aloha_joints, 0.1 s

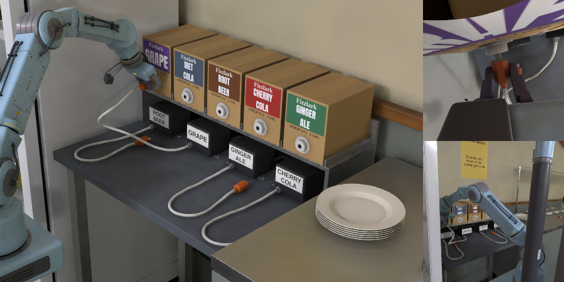R joints -33 44 -21 72 -5 49 4, 710 234 169, 42 0 -91, -1 -100 -1, 24. Torso joints 459. Base. Camera -558 -1386 992, 62 64 -45, 72 -69 2
[-0.581, 0.771, -0.358, 1.251, -0.081, 0.861, 0.070, 0.34, 0.459, 0.000, 0.000, 0.000]

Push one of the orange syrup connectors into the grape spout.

[-0.565, 0.796, -0.353, 1.201, -0.085, 0.890, 0.058, 0.00, 0.459, 0.000, 0.000, 0.000]
